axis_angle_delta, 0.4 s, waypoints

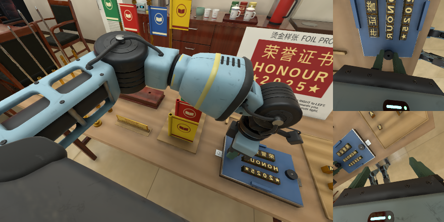R 367 -366 182, 1 0 -100, -32 -95 0, 110. L 450 -96 49, 0 0 -100, -98 18 0, 25. Base. Head 23 49. Camera 208 30 439, 61 26 -75, 39 -92 0

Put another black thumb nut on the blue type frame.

right position: 0.0 0.0 0.0
left position: 0.0 0.1 -0.4; rotation: -0.03 -0.04 1.00 0.5; gripper: 1.6
